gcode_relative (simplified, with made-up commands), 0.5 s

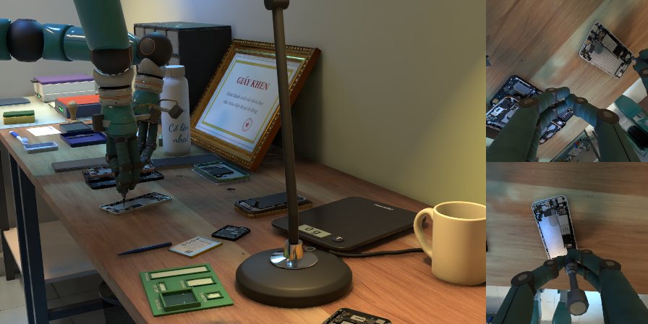R 497 -86 55, 1 0 -100, 13 -99 0, 3, tips 0 -9 145, 12 9 146, -12 13 145. L 562 49 56, -29 -12 -95, -70 -65 29, 0, tips 0 6 145, 12 -4 146, -12 -3 146. Base. Camera 172 -1256 391, 43 87 -25, 90 -45 -2

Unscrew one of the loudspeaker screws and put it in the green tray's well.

T1 G91 G1 X-1.2 Y0.3 Z-0.5 A-0.2 B0.1 C25.2 S0.0
